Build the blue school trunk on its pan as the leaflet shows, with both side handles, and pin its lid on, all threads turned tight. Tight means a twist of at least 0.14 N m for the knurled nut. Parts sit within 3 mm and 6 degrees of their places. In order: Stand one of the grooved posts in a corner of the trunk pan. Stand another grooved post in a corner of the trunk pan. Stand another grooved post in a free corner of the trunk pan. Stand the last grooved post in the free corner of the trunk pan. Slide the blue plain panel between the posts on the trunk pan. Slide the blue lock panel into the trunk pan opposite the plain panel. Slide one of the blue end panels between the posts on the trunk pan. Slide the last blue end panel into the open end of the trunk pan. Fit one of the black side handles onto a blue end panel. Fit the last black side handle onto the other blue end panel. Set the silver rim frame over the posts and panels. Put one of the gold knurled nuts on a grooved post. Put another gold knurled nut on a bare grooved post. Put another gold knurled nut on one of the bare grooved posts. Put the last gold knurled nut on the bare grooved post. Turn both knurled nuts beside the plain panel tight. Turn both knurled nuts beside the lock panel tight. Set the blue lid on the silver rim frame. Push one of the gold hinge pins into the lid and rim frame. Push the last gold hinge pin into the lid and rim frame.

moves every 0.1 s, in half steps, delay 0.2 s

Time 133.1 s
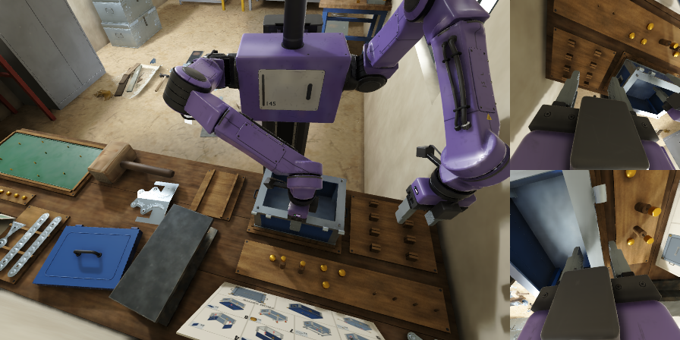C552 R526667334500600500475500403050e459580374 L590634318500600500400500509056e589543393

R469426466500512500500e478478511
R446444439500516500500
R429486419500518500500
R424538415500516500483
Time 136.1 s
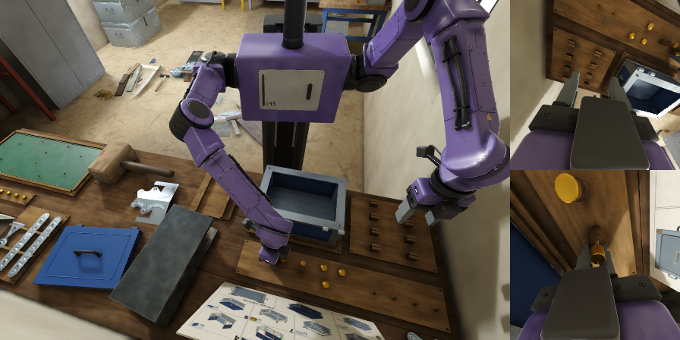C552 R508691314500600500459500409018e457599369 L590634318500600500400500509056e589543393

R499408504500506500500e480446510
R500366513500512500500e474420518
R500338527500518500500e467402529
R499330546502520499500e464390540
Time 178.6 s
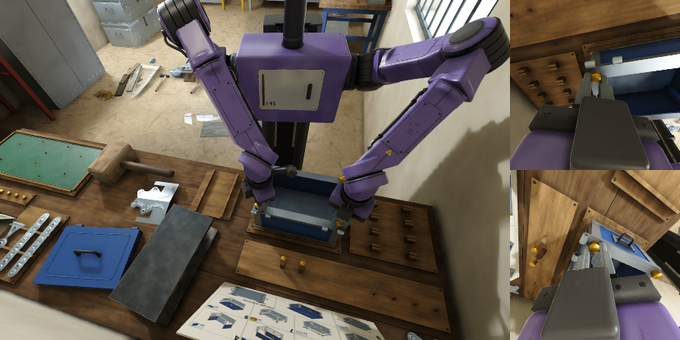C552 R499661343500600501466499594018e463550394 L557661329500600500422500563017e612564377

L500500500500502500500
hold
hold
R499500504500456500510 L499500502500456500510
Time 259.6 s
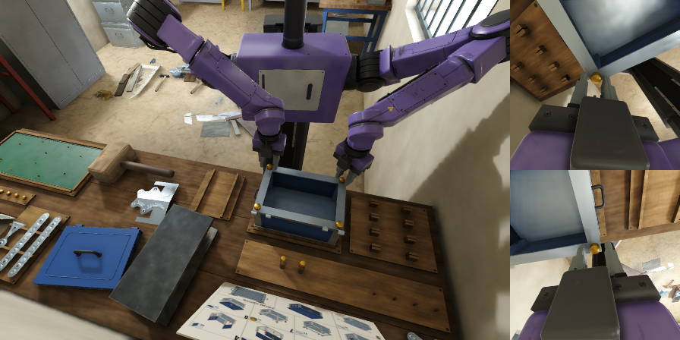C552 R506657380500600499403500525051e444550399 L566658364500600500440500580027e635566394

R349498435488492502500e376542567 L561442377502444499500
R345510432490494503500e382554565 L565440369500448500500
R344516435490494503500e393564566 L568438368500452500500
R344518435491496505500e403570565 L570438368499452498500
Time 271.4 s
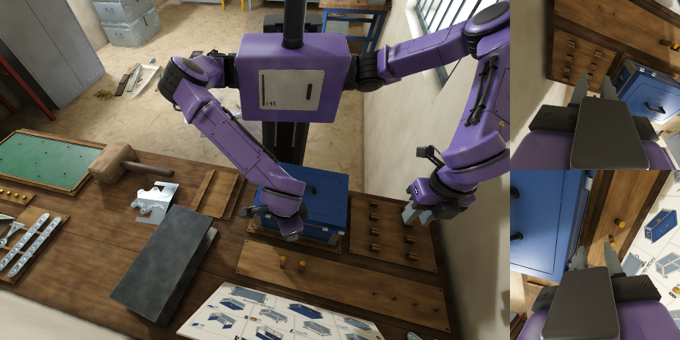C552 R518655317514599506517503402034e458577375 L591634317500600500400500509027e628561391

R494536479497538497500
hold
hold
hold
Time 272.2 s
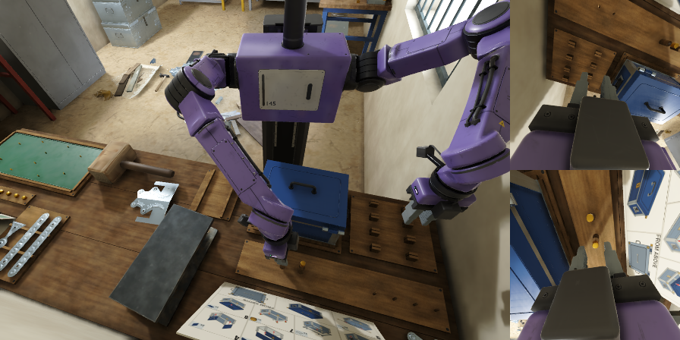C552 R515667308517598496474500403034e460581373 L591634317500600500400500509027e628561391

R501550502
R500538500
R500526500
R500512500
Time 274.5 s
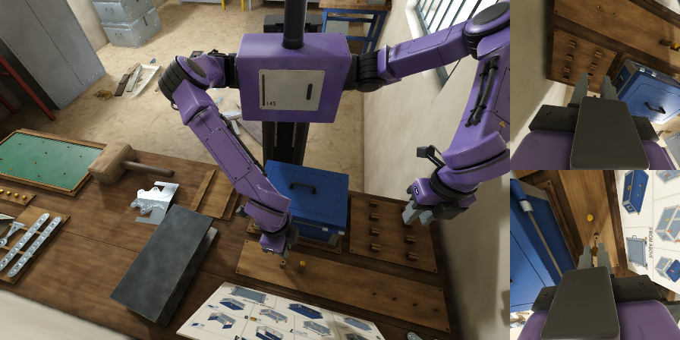C552 R515658308522597493463502407013e457575376 L591635317500600500400500509027e628561391

R425490550523588445500e371480564
R413498558531586443500e361500574
R405504565534582441500
R398510571540578440500
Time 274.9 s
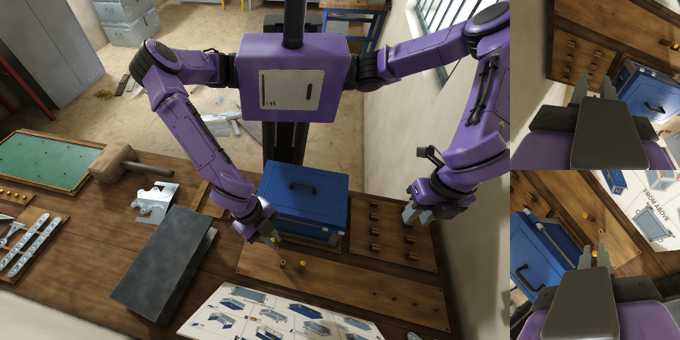C552 R507654314543589485427525436013e439569384 L591634317500600500400500509027e628561391

R397514573543574437500
R398518575547570435500
R401520574551566434500
R409520572557562432500
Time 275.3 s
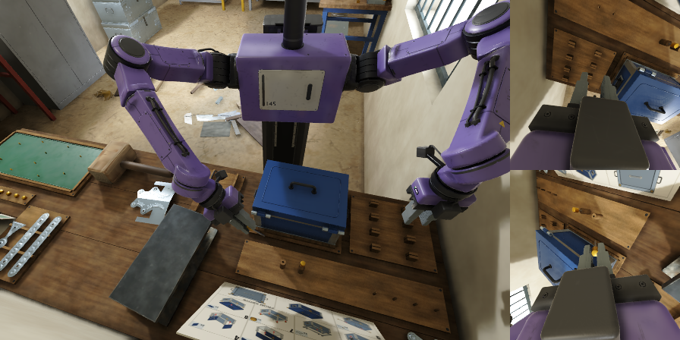C552 R491655324562575478422559480013e416573398 L591634317500600500400500509027e628561391

R420520568561558431500
R433520560562552429500
R449518551564546428500
R469516541566540428500
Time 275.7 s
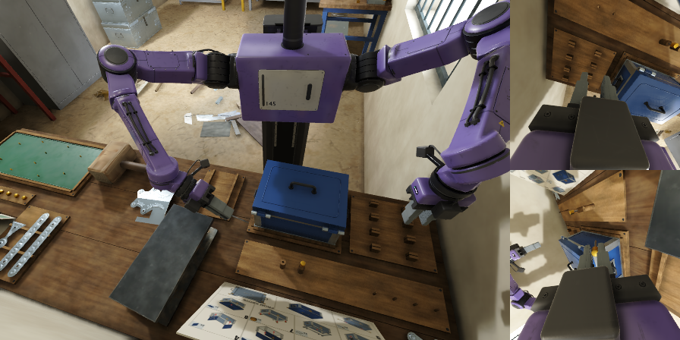C552 R476658335577557472449582526013e399586416 L590634318500600500400500509027e628561391

R488512531570536426500
R517506516571530426500
R536502502568526429500
R536498495549516449500
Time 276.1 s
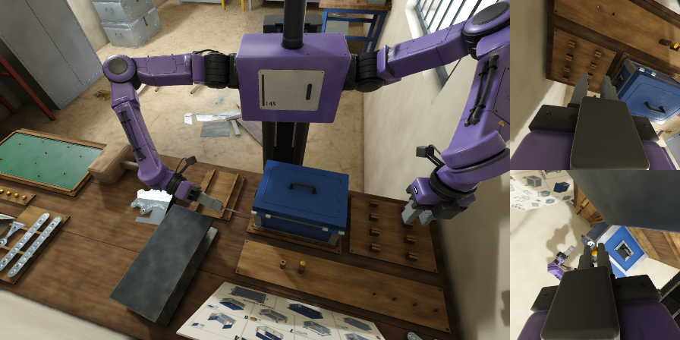C552 R469660343588535469492577563013e393598426 L590634318500600500400500509027e628561391

R522498495529510470500
hold
hold
hold
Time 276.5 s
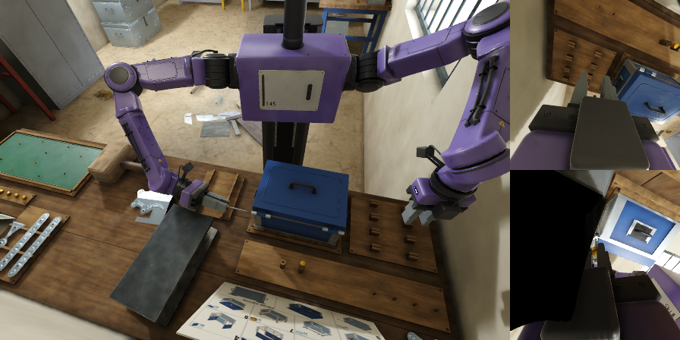C552 R474661343593516466521551583013e394601422 L591634317500600500400500509027e628561391

hold
R508502498
R512502498
R516502497
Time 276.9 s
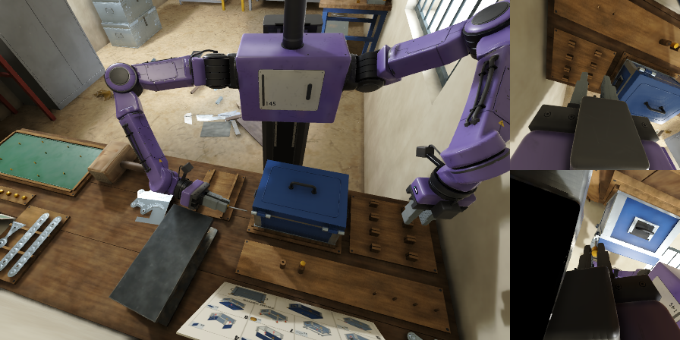C552 R474661343593515466523550584013e394601422 L590634318500600500400500509027e628561391

R514500498
R516500497
R515500495
R513500496
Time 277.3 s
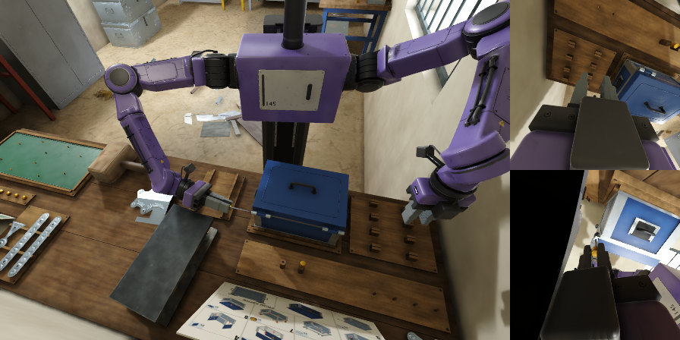C552 R476661342593515466523550584013e395601420 L591634318500600500400500509027e628561391

hold
hold
hold
hold
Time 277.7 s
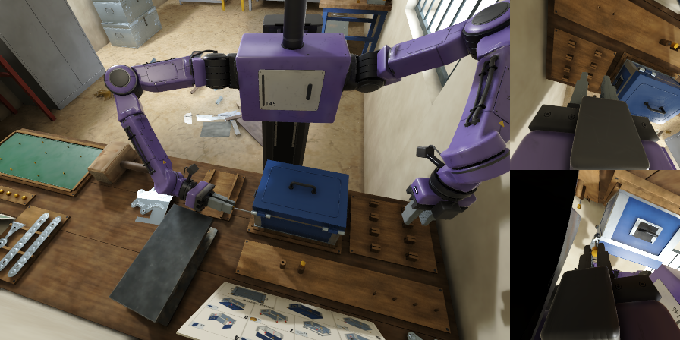C552 R479661342593515466523550584013e395601419 L591634317500600500400500509027e628561391

R512500498
R522500495
R527500494
R525500492
R517498495
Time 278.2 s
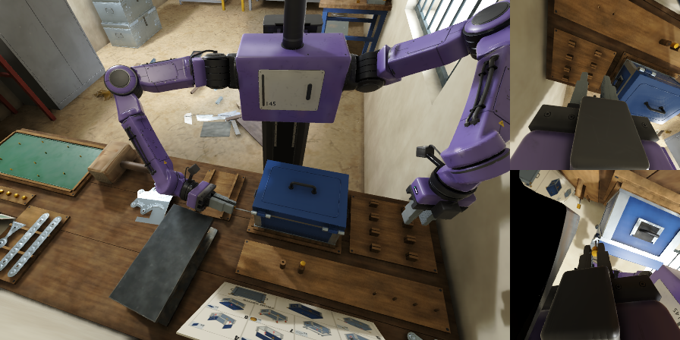C552 R480661342593515466523550584013e396601418 L590634318500600500400500509027e628561391

hold
hold
hold
R516500497
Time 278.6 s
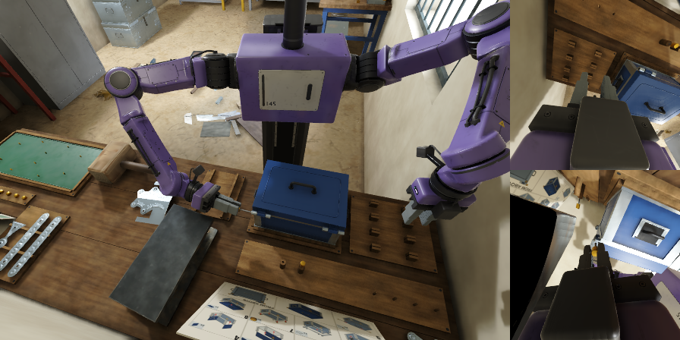C552 R483661341593515466523550584013e397601415 L591634317500600500400500509027e628561391

R531500493
R537500491
R531500491
R517500495
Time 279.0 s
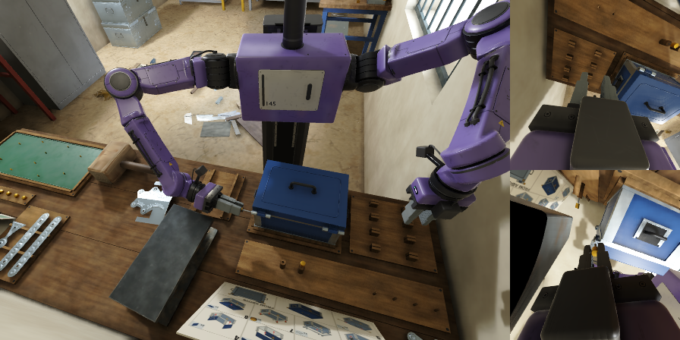C552 R485661340593515466523550584013e397601414 L590634318500600500400500509027e628561391

hold
hold
hold
hold
R511500496
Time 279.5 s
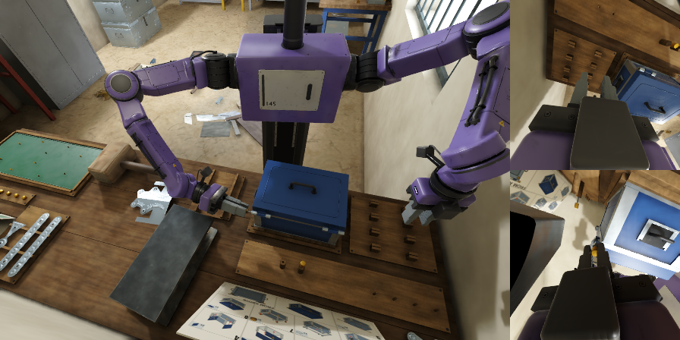C552 R489661339593515466523550584013e398601411 L590634318500600500400500509027e628561391

R522500495
R522500495
hold
hold
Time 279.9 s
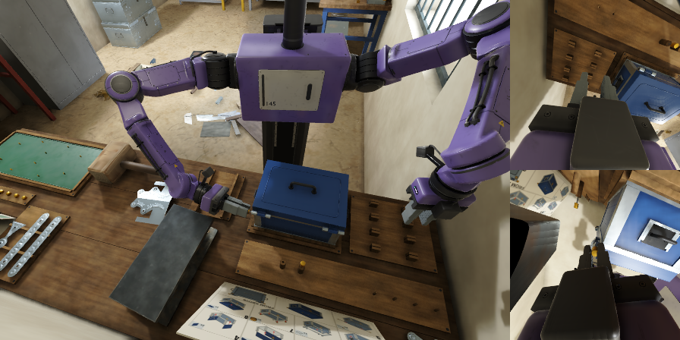C552 R491661339593515466523550584013e399601410 L591634318500600500400500509027e628561391

hold
R502500499500500500522 L483506499502528512507
R498500501 L463516495503558524500
R483500505 L431534488502582535500
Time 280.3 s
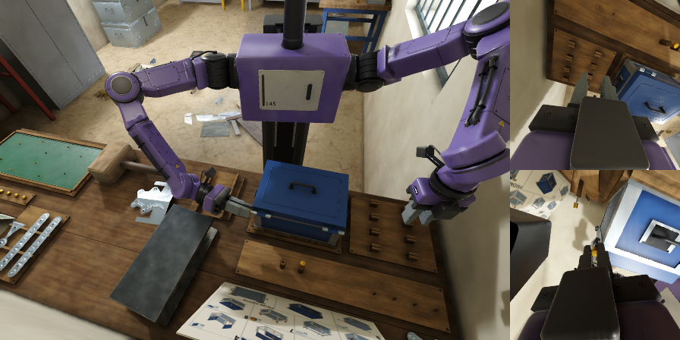C552 R492661338593515466523550584014e399602409 L590634317500600500400500509027e628561391

R460494506 L404548481499590538500e504566444
R428470497498498507500 L378560477495590539500e486570433
R405442485493496517500 L361566476491586538500e471572427
R401434478482490545500 L354572474487582540500
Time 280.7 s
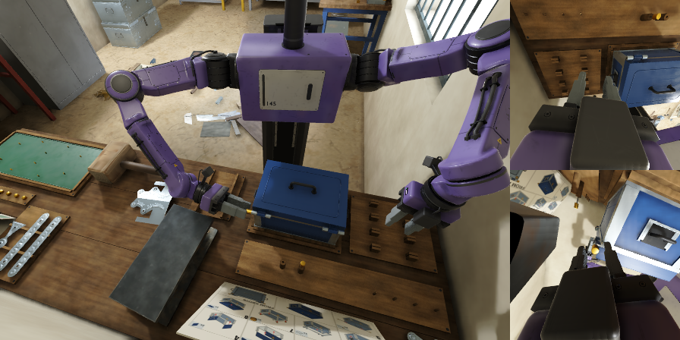C552 R489660339593515466523550584035e398601411 L580640315484599504414484549034e629568386

R406438479474482571500 L351574472483578541500
R410444479467474590500 L351574470479576542500
R408446478465466598500 L353574472476576543500
R403448477468460600500 L358570472470578545500
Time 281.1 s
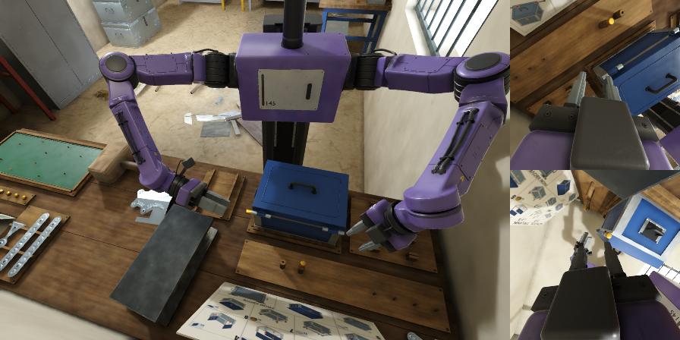C552 R474651336589534469504561579035e396592419 L557651311467594510450473582034e624579374

R401448478472452601500 L367564476465578548500
R404448481480446598500e583382479 L390548481459578552500e459602469
R411450483486440596500 L416534486459574550500
R419456489493434592500 L451520492467552537500
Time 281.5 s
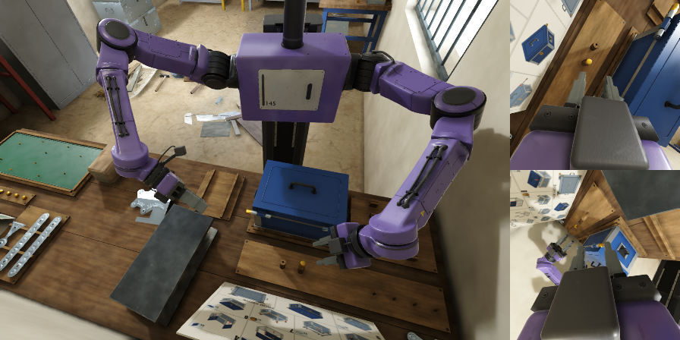C552 R459643333566571477454563562035e404571420 L535662306450585514495481598034e613593364

R428462491498430590500 L476510497480530523500
R440470495508426588500
R453476498512428582500
R470486499512448559500
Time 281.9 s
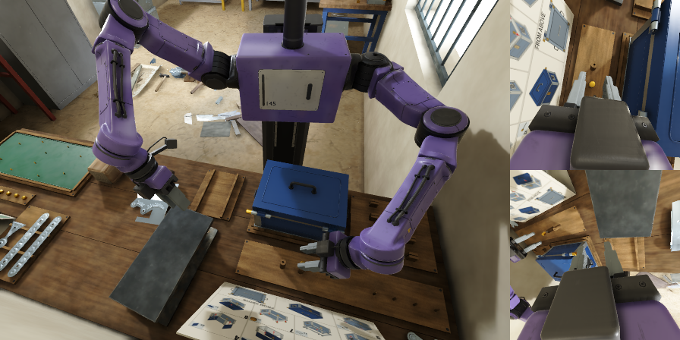C552 R447637331535593488416537539035e417557415 L527665305439577517525498597034e609604362

R485492500509470535500
R494496500
hold
hold
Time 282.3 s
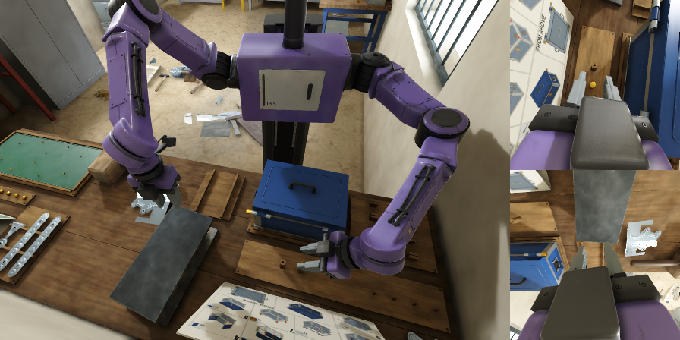C552 R442634330501600499400501510035e429551409 L527665305438576517526500597034e610605362

hold
L500516500500498500500
L500534500
L500548500
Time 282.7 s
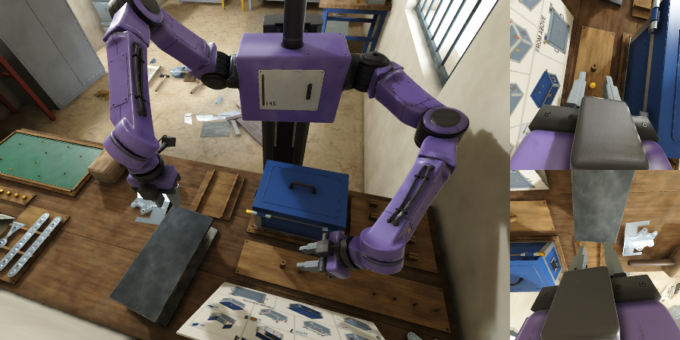C552 R441634331500600500400500509035e431550409 L527665305438577517526500597034e610605362

L500550500
L502538499
L500526500
L500512500
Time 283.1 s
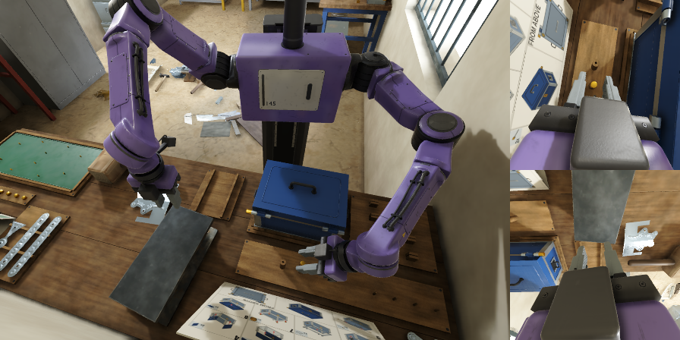C552 R441634331500600500400500509035e431550409 L527671305438577516525500597034e609608362

hold
hold
L500500500499500498466
hold
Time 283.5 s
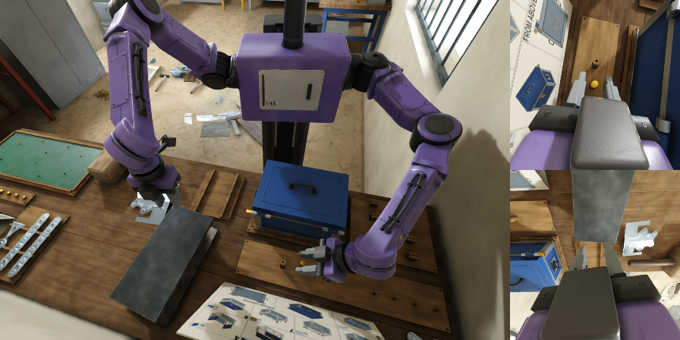C552 R441634331500600500400500509035e431550409 L527674305438577516525500597034e608609361

hold
hold
hold
hold
L500478500
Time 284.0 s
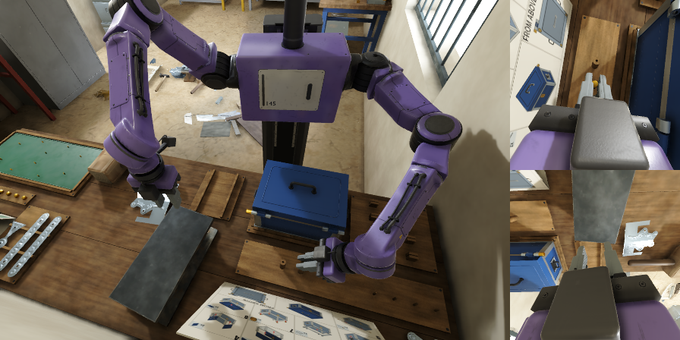C552 R441634331500600500400500509035e431550409 L527674305438577516525500597012e608609361

L500454500
L500434500
L501428502
L501426502
L501428502504496501500e512472507
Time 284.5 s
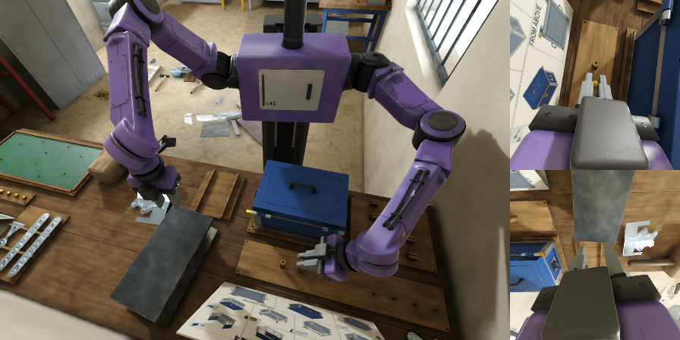C552 R441634330500600500400500509035e431550409 L527669305438577516525500597012e609606362

L502430501522474497500
L506434500544450493500
L515442502562430490500
L522450504569420487500
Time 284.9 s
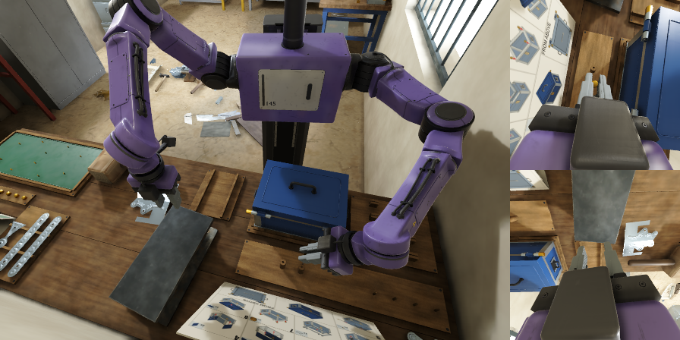C552 R441634331500600500400500509035e431550409 L527658305438577516522497598012e611601362

L531460505572418489500
L537468505574418488500
L545476505576418487500
L552482505575420485500e531478520
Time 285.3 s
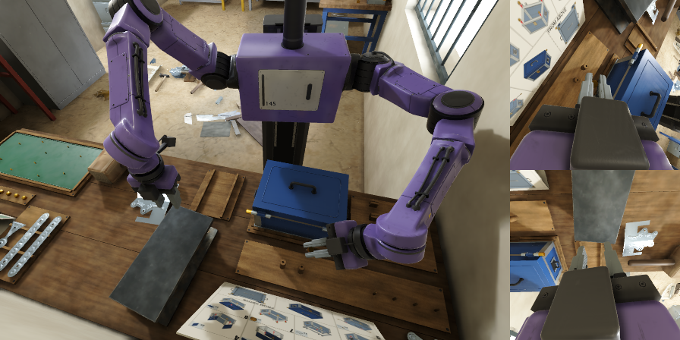C552 R441634331500600500400500509035e431550409 L530649305436575516481464591012e613594364

L557490508577420485500e533482519
L561498508577420485500
L566504509578422487500
L570510510578422487500
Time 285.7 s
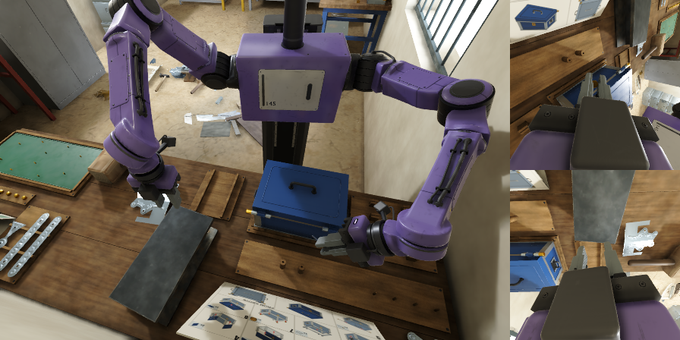C552 R441634330500600500400500509035e431550409 L537646306433573517444436552012e617590367

L570514510579422486500
L571516512579424484500
L572520511581424484500
L572522511581426484500
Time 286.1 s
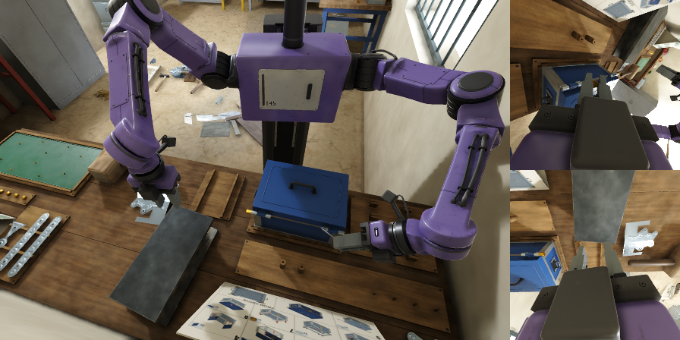C552 R441634331500600500400500509035e431550409 L547647308431570518429430502012e623587370

L571526512581426484500
L568528511581426484500
L567530513585424483500e519502513
L565534514583426483500
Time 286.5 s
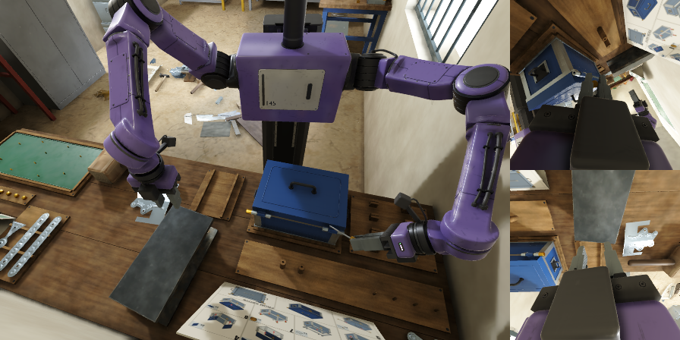C552 R441634331500600500400500509035e431550409 L559650310429567519438452438012e626585373

L568548523564444489500
L566560532539466492500
L551552528520484496500
hold
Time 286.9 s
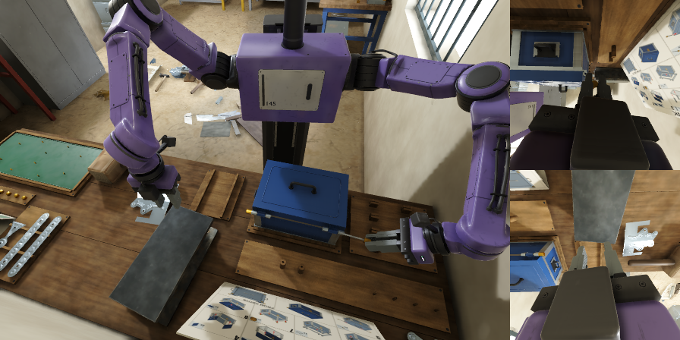C552 R441634331500600500400500509035e431550409 L570656312426565519468491406012e630586376

hold
hold
hold
hold
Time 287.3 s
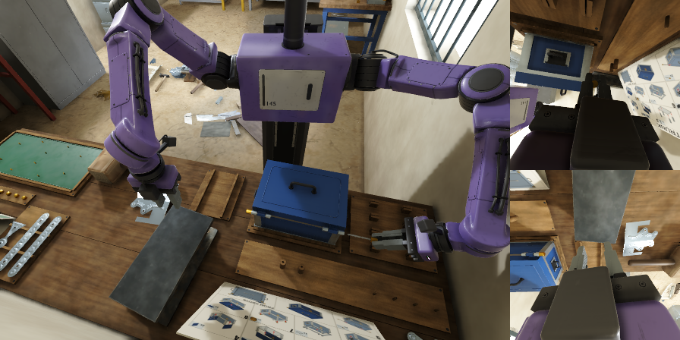C552 R441634331500600500400500509035e431550409 L576662316426564520474500403012e633588377

L499500502
L494500502
L490500503
L487500504
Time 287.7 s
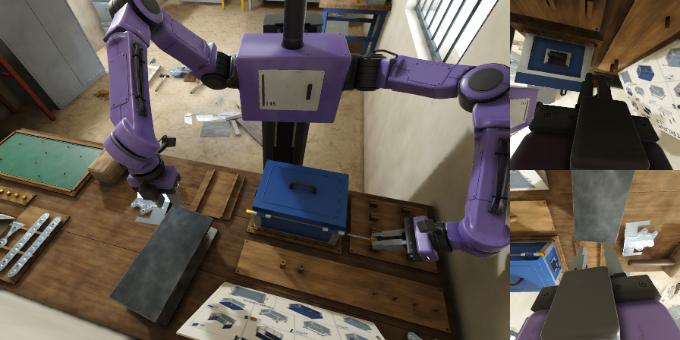C552 R441634331500600500400500509035e431550409 L576663316426564520474500403012e633588377

L485498505
L483498505
hold
L492500502
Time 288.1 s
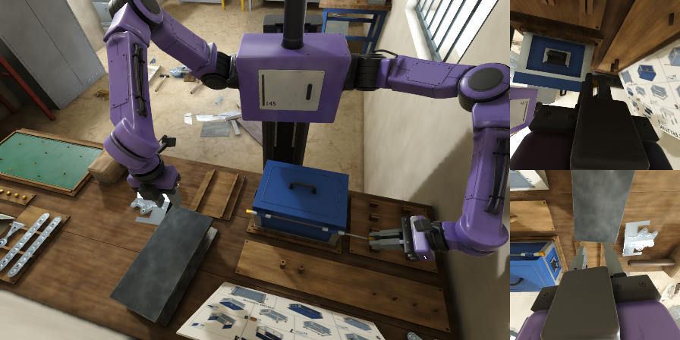C552 R441634330500600500400500509035e431550409 L574663316426564520474500403012e632587377

hold
hold
hold
L489500504
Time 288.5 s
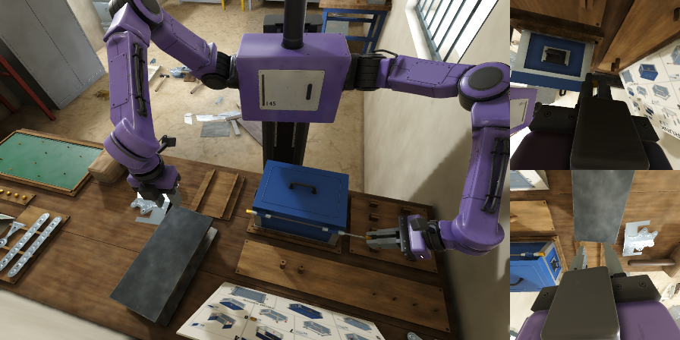C552 R441634331500600500400500509035e431550409 L573662317426564520474500403012e632587377

L479500506
L473500506
L475498506
L483498505
hold
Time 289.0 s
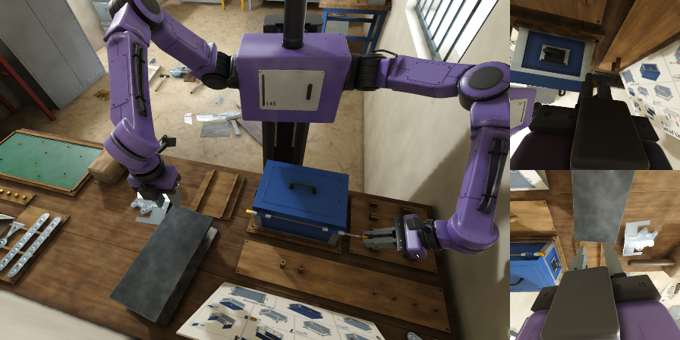C552 R441634331500600500400500509035e431550409 L570663317426564520474500403012e631586377

L496500501
hold
hold
L485500505
L469500509
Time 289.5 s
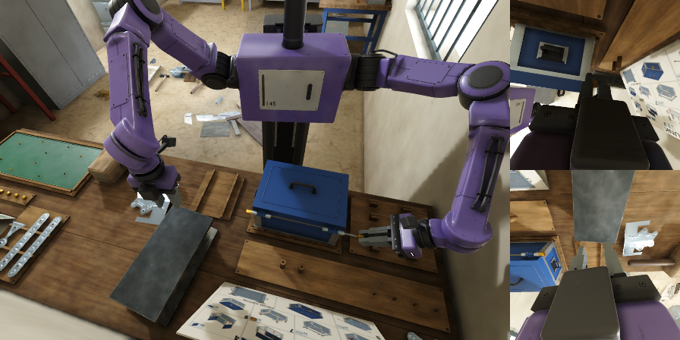C552 R441634330500600500400500509035e431550409 L568663318426564520474500403012e631586377

L464500511
L469498509
hold
hold
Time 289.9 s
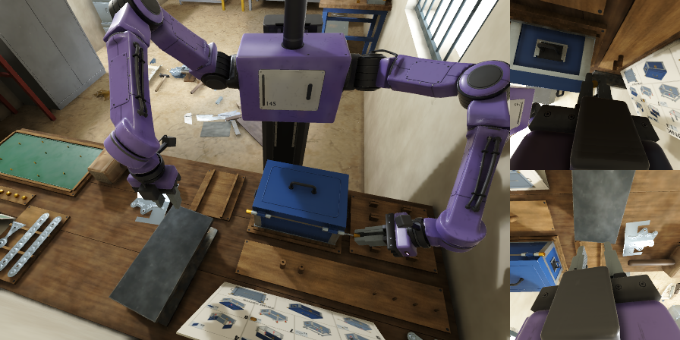C552 R441634331500600500400500509035e431550409 L565663319426564520474500403012e630585376

L497500503
hold
hold
hold
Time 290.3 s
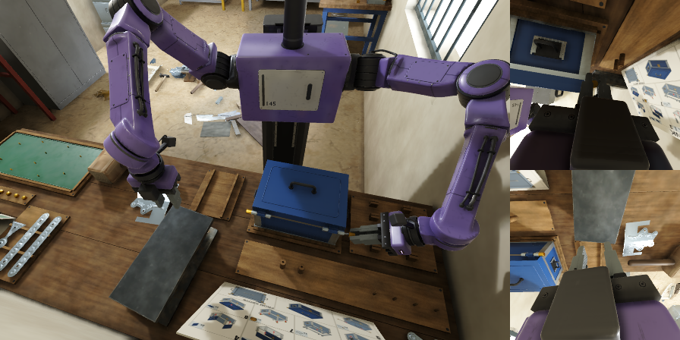C552 R441634330500600500400500509035e431550409 L562662319426565520474500403012e630585376

hold
L490500503
L481500506
L479500506
hold
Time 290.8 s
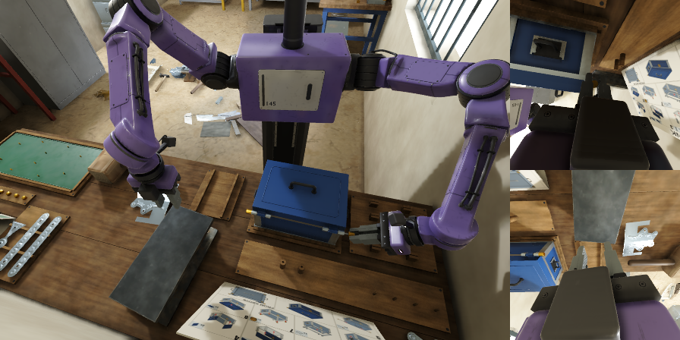C552 R441634330500600500400500509035e431550409 L562663320426564520474500403012e630585376

hold
hold
R500500500500500500540 L498498501500500500522
R500500500500500500540
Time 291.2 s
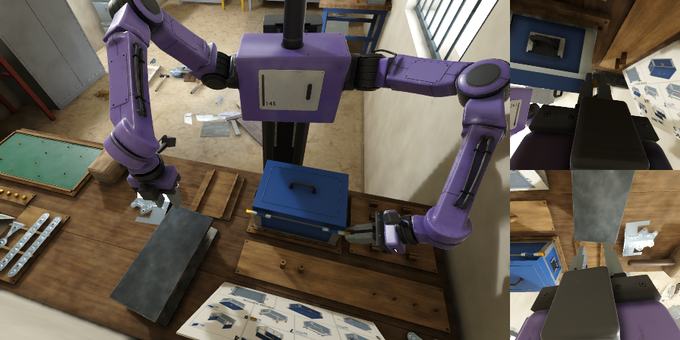C552 R441634330500600500400500509035e431550409 L560663320426564520474500403012e629584376

R498500501500500500540
R500500500500500500530 L500500500
hold
hold
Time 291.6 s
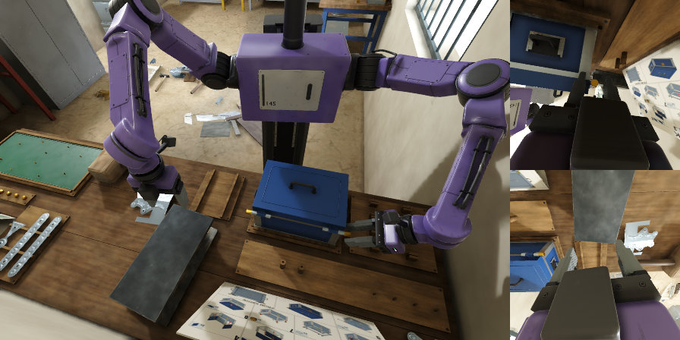C552 R441634330500600500400500509075e431550409 L559662320426565520474500403034e629584376

L504500499
L519500494
L535492491
L533454492
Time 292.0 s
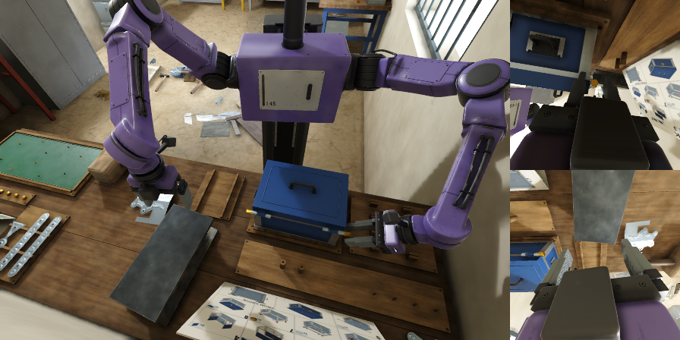C552 R441634330500600500400500509094e431550409 L559662320426564520474500403034e629584376

L524410495e519470528
L511376496
L510368499500500500540
R499500502 L520402496500500500540
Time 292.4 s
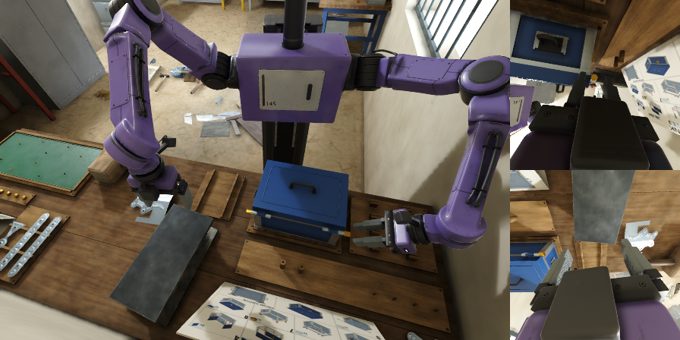C552 R441634330500600500400500509094e431550409 L564657319426564520474500403034e631582378

L531448493500500500540
L529484491501502502522
L519500494
hold
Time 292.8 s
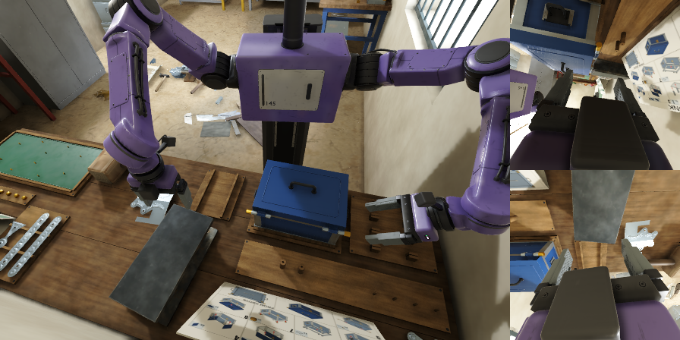C552 R441634331500600500400500509094e431550409 L567640318426565519475500403082e633576383

L502500499500500500500
hold
hold
hold
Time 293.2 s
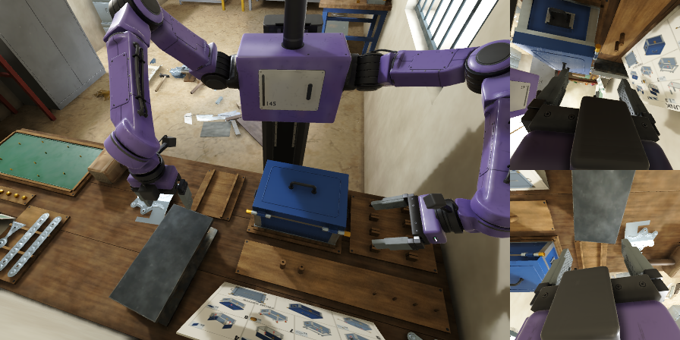C552 R441634331500600500400500509094e431550409 L569640318426564520474500403094e633577383

hold
hold
L499500502
hold
